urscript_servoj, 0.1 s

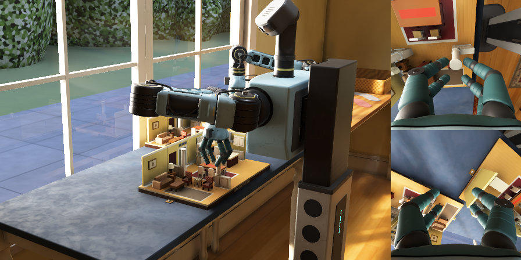R joints 86 81 -70 115 -84 104 94, 401 -361 200, 0 0 -100, -50 86 0, 57, tips 19 -36 131, 19 37 131, -19 36 131, -19 -36 131. L joints 96 30 -97 137 -90 82 -77, 263 46 105, 0 -2 -100, -100 7 0, 24, tips 19 20 131, 19 -20 131, -19 -19 131, -19 19 131. Torso joints 644. Base. Camera -562 1486 671, 51 -82 -27, -84 -54 1
servoj([1.4980, 1.4153, -1.2250, 2.0012, -1.4651, 1.8172, 1.6412]) # right
rq_move(126) # right
set_thumb([0.019, -0.036, 0.131]) # right
set_index([0.019, 0.037, 0.131]) # right
set_middle([-0.019, 0.036, 0.131]) # right
set_ring([-0.019, -0.036, 0.131]) # right
servoj([1.6814, 0.5196, -1.6991, 2.3938, -1.5690, 1.4350, -1.3453]) # left
rq_move(199) # left
set_thumb([0.019, 0.020, 0.131]) # left
set_index([0.019, -0.020, 0.131]) # left
set_middle([-0.019, -0.019, 0.131]) # left
set_ring([-0.019, 0.019, 0.131]) # left
set_torso([0.644])
set_base([0.000, 0.000, 0.0000])

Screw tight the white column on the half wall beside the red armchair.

rq_move(125) # right
set_index([0.019, 0.036, 0.131]) # right
set_middle([-0.019, 0.037, 0.131]) # right
servoj([1.6785, 0.4848, -1.6909, 2.4171, -1.5764, 1.4468, -0.6577]) # left
rq_move(200) # left
set_index([0.019, -0.021, 0.130]) # left
set_middle([-0.019, -0.020, 0.130]) # left
set_ring([-0.019, 0.019, 0.130]) # left
